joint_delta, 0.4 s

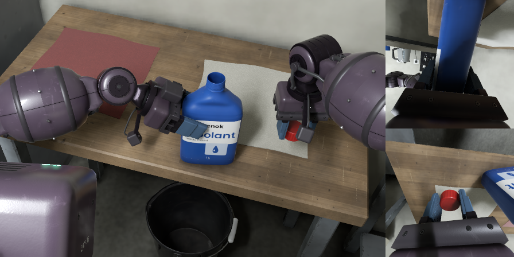R joints 94 57 -71 81 -95 83 -151, 768 -215 880, 1 -1 -100, -28 96 -1, 38. L joints 73 41 -51 86 101 -35 -44, 743 -28 876, 21 -89 -42, 97 23 -1, 57. Torso joints 142. Camera 129 -145 1519, 67 14 -73, 26 -96 5

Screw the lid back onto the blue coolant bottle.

R569522530518545584513492 L500500500501500500499494
